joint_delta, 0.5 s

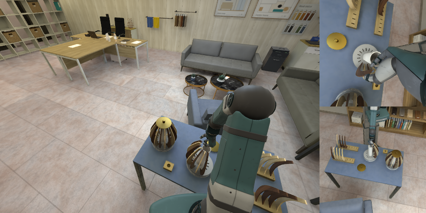R joints 23 32 119 29 128, 480 -156 1084, 53 29 -80, -70 -39 -60, 16, tips 16 25 124, 16 69 125, 6 42 68. Torso joints 861. Base. Camera 24 168 1820, 75 -4 -66, -6 -100 0

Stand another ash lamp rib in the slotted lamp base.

R621486478534552499t500500500i500500500m500501506 B500500500
